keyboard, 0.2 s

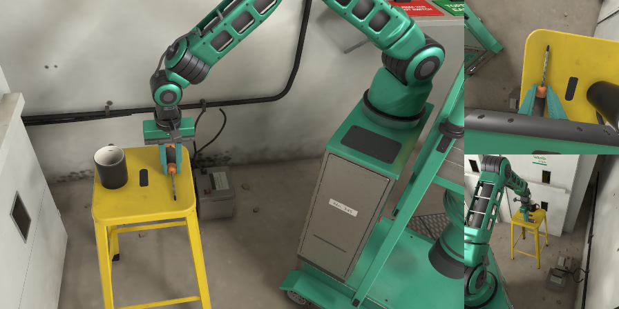R -127 785 777, 0 100 1, -98 0 -19, 26. Camera 1452, 4 68 73, 100 -6 0

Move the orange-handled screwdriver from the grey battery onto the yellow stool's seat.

> x26
